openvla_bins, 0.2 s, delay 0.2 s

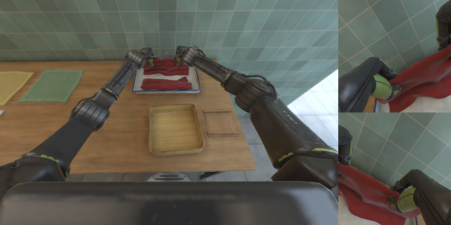R 49 -306 736, -15 17 97, -1 -98 17, 1, tips 15 32 125, 25 51 126, 6 47 125, -10 43 56, -22 42 52. L -100 -303 744, 14 16 98, 1 99 -17, 0, tips 16 -35 125, 24 -50 126, 5 -45 124, -10 -43 56, -22 -42 51. Base. Head 0 57. Camera 540, 0 -54 -84

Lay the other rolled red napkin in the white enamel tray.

128 126 136 134 128 128 0 128 128 128 128 128 128 128 128 128 128 128 128 128 128 128 128 127 135 132 128 128 0 128 128 128 128 128 128 128 128 128 128 128 128 128 128 128 128 128 128 128 128
